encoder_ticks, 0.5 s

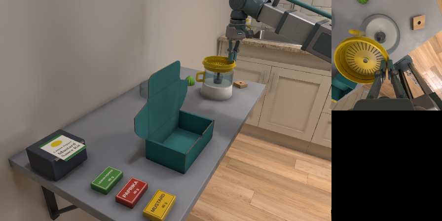R joints 14 105 88 65 0 -105 25, 625 -139 1075, 0 0 -100, -63 -78 0, 3. Torso joints 650. Base. Camera 333 935 1408, 43 -76 -49, -86 -51 2
2203,3246,88,65,2051,848,2337,3,650,0,0,2048

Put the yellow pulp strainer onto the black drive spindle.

2266,3228,103,81,2048,868,2273,0,650,0,0,2048
